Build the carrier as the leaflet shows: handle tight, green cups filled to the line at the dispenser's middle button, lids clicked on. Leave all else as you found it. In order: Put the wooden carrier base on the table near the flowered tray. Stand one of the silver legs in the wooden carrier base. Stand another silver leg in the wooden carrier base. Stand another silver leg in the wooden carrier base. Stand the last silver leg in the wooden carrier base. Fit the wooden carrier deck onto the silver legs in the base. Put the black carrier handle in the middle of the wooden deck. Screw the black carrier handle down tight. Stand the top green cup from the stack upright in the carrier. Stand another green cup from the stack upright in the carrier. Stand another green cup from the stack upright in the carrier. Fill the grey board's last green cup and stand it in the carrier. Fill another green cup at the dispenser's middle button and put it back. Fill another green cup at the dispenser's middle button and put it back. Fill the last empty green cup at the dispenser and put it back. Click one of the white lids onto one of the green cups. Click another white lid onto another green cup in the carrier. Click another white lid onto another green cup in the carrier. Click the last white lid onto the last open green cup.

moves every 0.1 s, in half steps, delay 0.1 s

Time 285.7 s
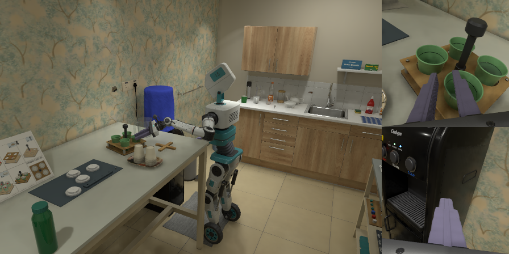C520 R513788940405528487487500599000e610701946 L401691711411544494478468592027e533675695

hold
hold
L502498500500500500473
hold
L500500500
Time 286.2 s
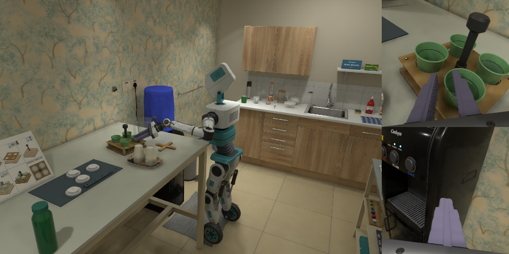C520 R513788940405528487487500599000e610701946 L400692712411544494477468592027e532675695

hold
hold
hold
hold
hold
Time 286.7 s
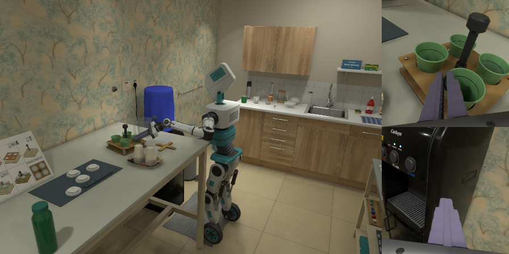C520 R513788940405528487487500599000e610701946 L400692712411544494477468592006e532675695

L500472502e496504501
L499442504500502500500e487500502
L499424516500506500500e479492502
Re496498501 L496418532500512500500e471490503
L493412560500520500500e456492506
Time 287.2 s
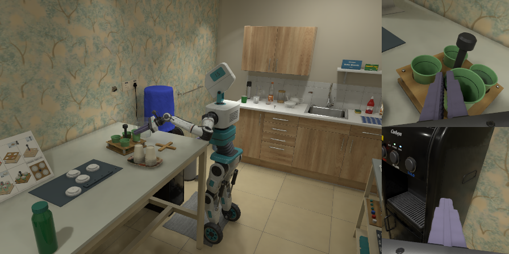C520 R513788939405528487486500599000e610701946 L400679714410544497480468593006e529674695

L493410582500528500500e446498508
L497410593500532500500
L501414598500532502500
L509426605500530502500
L518438611500528500500
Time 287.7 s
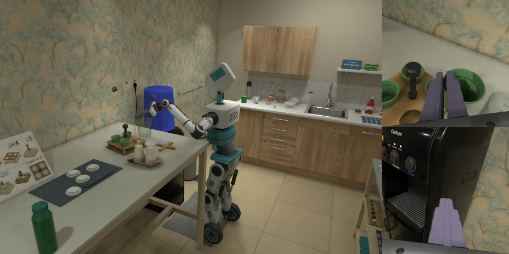C520 R513788939405528487487500599000e610701946 L400656738413545520506468595006e514673698

L532458616502524500500
L540476615502520500500
L548492614500514500500e462504518
L554504616500512500500e462504519
L557510614500510500500
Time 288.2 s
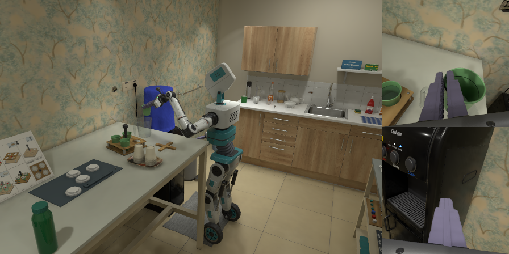C520 R513788940405528487487500599000e610701946 L410648769418544536523468592006e500672704

L559512612500510500500
L559514612500510498500
L559514612502510498500
L558514614502510500500
L559514612500510500500
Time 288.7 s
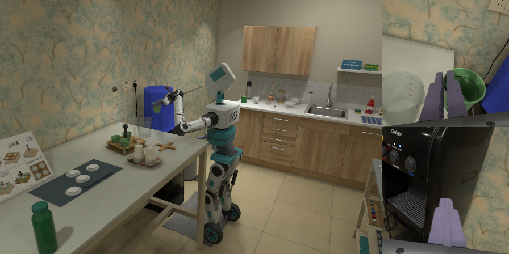C520 R513788940405528487487500599000e610701946 L427652800421544543531467589006e486672713

L559512612500510500500
L559514612500508500500e431480599
L559514612500508500500
L559512612500510500500
L559514612500510498500e464466607
